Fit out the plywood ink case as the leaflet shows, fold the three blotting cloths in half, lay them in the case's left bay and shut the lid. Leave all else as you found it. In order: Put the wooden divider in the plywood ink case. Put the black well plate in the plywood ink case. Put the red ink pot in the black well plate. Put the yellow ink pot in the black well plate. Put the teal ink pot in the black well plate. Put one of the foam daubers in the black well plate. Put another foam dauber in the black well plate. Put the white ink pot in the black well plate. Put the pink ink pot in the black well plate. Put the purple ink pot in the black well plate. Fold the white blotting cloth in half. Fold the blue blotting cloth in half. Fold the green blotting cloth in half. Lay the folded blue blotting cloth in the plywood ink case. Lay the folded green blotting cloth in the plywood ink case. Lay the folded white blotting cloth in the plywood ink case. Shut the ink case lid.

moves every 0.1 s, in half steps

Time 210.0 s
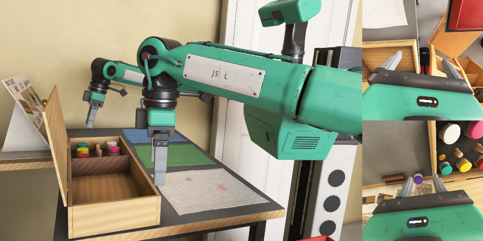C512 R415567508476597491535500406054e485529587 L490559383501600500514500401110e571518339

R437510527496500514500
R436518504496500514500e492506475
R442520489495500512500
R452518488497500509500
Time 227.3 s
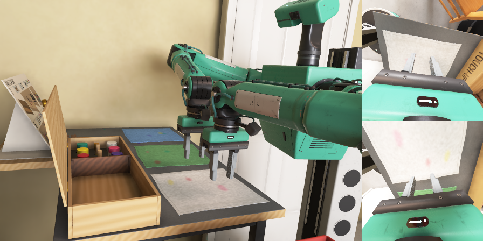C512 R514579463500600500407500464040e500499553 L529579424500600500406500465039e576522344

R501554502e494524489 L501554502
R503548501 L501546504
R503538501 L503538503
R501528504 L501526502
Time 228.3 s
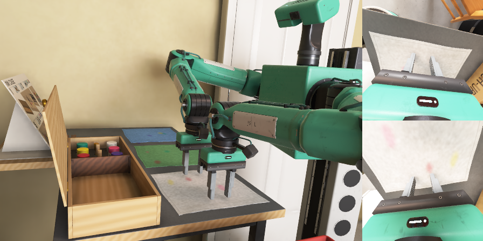C512 R514591463500600500407500464040e498505551 L529591424500600500406500465039e575527344

R503502503 L503502501
R503504501
R501504502 L501504502
R501504502 L501504502
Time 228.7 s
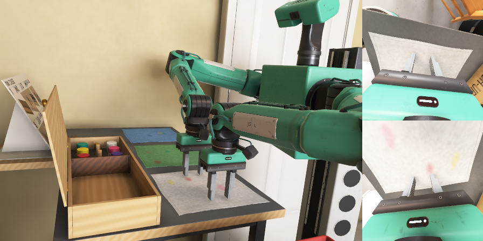C512 R514592463500600500407500464040e498506551 L529591424500600500406500465039e575528344

R501504502 L503504503
R503504501 L503502503
R503504501 L501504502
R501504502 L501504502
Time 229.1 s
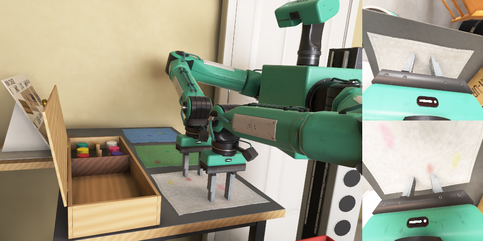C512 R514593463500600500407500464040e498507550 L529593424500600500406500465039e575528344

R501504502 L501504502
hold
R501506502
hold
hold
R501504502
L501502502
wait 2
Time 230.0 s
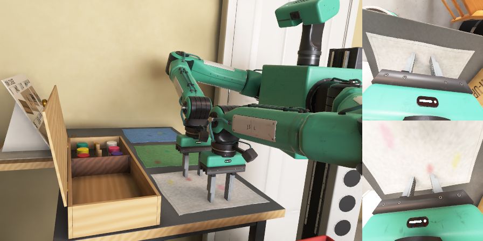C512 R514593463500600500407500464040e498507550 L529593424500600500406500465039e575528344

R501502502500500500496 L501504502500500500497
hold
R501504502 L501502502
hold
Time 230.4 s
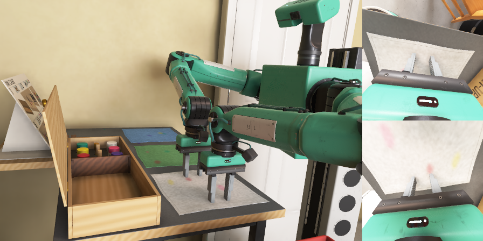C512 R514593463500600500407500464036e498507550 L529593424500600500406500465036e575528344

R501504502500500500495 L501502502500500500495
hold
hold
L501504502
R501502504500500500496 L501504502501500502496
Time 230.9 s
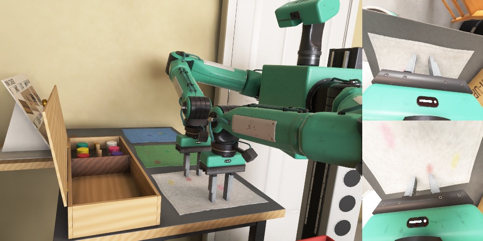C512 R514593463500600500407500464032e498507550 L529593424500600500406500465032e575528344

L501502502
R503504501
hold
R501504502500500500495 L501502502498500501495
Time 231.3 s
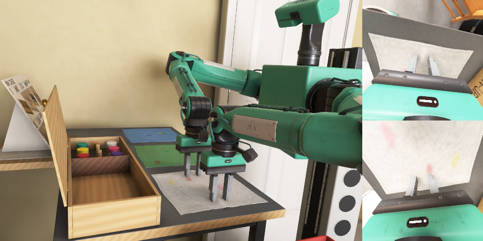C512 R514593463500600500407500464024e498507550 L529593424500600500406500465023e575528344

hold
L501504502500500500500
hold
R501504504500500500496 L501502502500500500496
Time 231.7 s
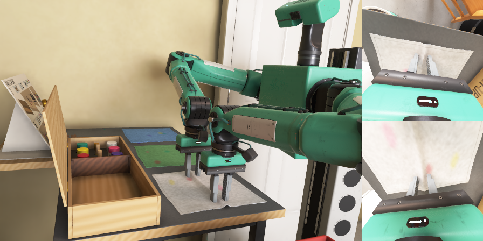C512 R514593463500600500407500464020e498507550 L529593424500600500406500465020e575528344

hold
hold
hold
R501504504500500500495 L501504502500500500495
hold
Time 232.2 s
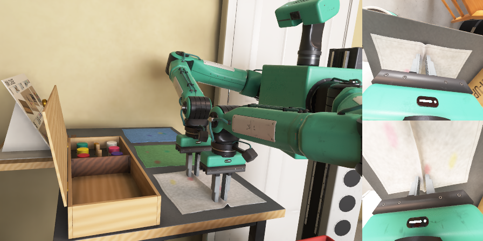C512 R514593463500600500407500464016e498507551 L529593424500600500406500465015e575528344

hold
L501502502
R501504502500500500496 L501502502501500502496
hold
hold
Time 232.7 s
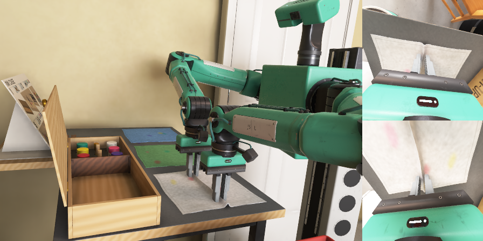C512 R514593463500600500407500464012e498507551 L529593424500600500406500465012e575529344

L501504502
R501504502500500500497 L501504502500498500497
R501504502500500500497
R501504504500500500497 L500502500500500500500
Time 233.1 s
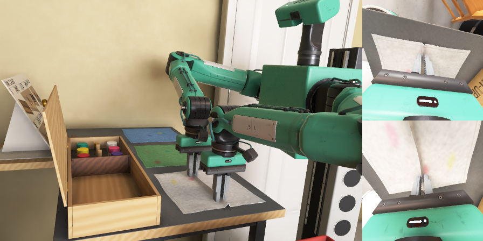C512 R514593463500600500407500464003e498507550 L529593424500600500407500464008e575529344

hold
R503504503500500500504 L501504502500500500497
hold
L501502502498500501505
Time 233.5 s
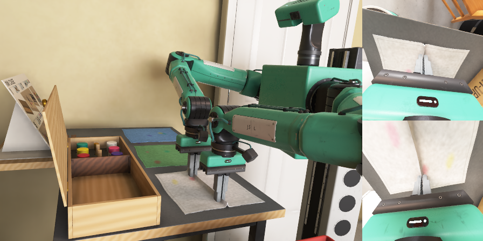C512 R514593463500600499407500464003e498507551 L529593424500600500406500465002e575529344

hold
R501504504500500500495 L501504502500500500495
hold
hold
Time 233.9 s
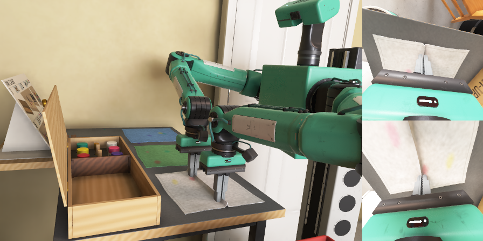C512 R514593463500600499407500464002e498507551 L529593424500600500406500465002e575529344

L503502501
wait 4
R503498503e507474489 L503496501
R503490503 L503490501
R505480503 L503480501
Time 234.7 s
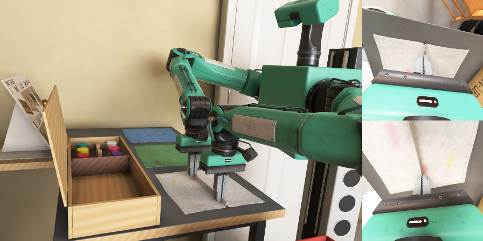C512 R514592463500600500407500464002e499503550 L529592424500600500406500465002e575528344

R503472503 L505472503
R503466503 L506466504
R505462503 L505462503
R505462503 L503462503
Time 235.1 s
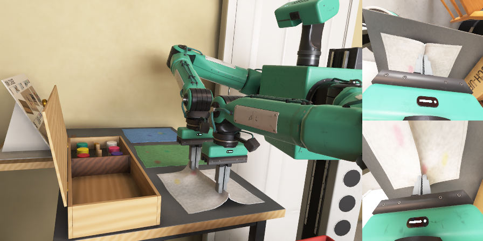C512 R514586464500600500407500464002e500500551 L530586424500600500406500465002e575526344

R505462503 L505462503
R504462505 L505462503
R504462505 L505462503
R505462503 L503462503
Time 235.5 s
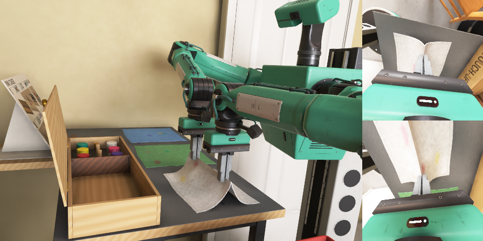C512 R515578464500600499407500464002e501496553 L530578424500600500406500465002e576524344

R505462503e507478502 L503462503
R503462503 L505462503
R505462503 L505462503
R505462503 L505462503
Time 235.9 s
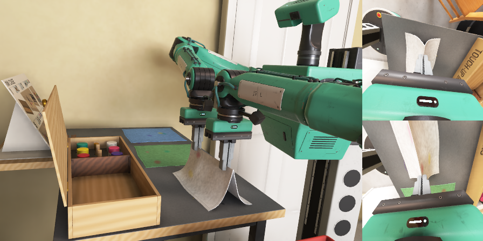C512 R515570464500600500407500464002e502492554 L531570424500600500406500465002e576521344

R503464503 L503464503e500480500
R504468505 L503468503
R503474503 L505474503
R503480503 L505480503
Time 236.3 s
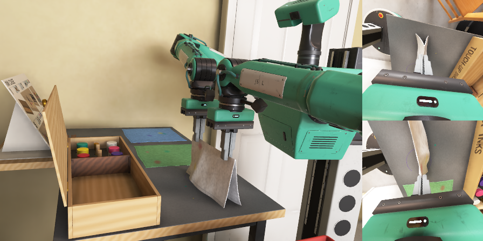C512 R516564464500600500407500464002e503489555 L531564425500600500406500465002e576517344

R503486503 L503484503
hold
R501496502
R501498502
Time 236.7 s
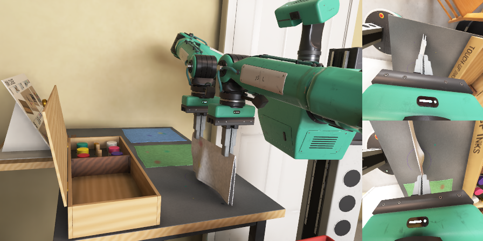C512 R516562464500600500407500464002e503488555 L531562425500600500406500465002e576517344

hold
hold
hold
hold
